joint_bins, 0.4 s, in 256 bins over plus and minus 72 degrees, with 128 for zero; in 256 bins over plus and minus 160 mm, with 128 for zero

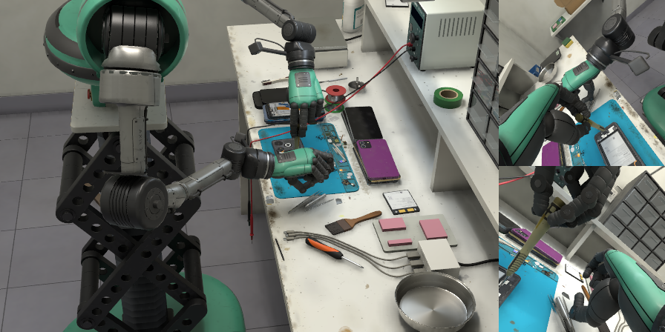R joints -7 32 -49 108 112 50 -86, 398 -94 815, 62 1 -79, 79 2 62, 16, tips 17 25 106, 17 68 107, 6 44 74, -10 41 66, -21 39 60. L joints 53 44 -77 108 85 -50 -40, 358 11 889, -1 -7 -100, 3 100 -7, 5, tips 15 -38 124, 24 -57 125, 6 -58 125, -10 -43 56, -22 -42 51. Torso joints 340. Base. Camera 75 -1509 1888, 9 81 -58, 99 -12 -1

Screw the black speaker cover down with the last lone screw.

128 128 128 128 128 128 128 42 128 128 128 128 128 128 128 128 128 128 128 128 128 128 128 133 114 129 107 151 100 80 0 128 128 128 128 128 128 128 128 128 128 128 128 128 128 128 128 128 128 128
